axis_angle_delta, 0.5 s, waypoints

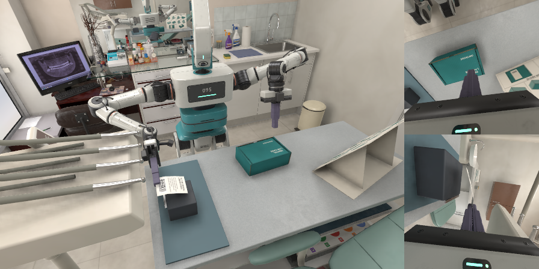R 583 -315 149, 98 2 -17, 17 0 98, 0. L 410 260 180, 26 -2 -97, 8 100 0, 0. Base. Camera 1159 -260 742, -80 18 -58, 24 97 -4

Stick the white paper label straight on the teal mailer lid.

right position: 0.1 -0.1 -0.1; rotation: 0.13 -0.55 -0.82 0.1; gripper: 0.0
left gripper: 0.0
base: 0.0 0.0 0.0
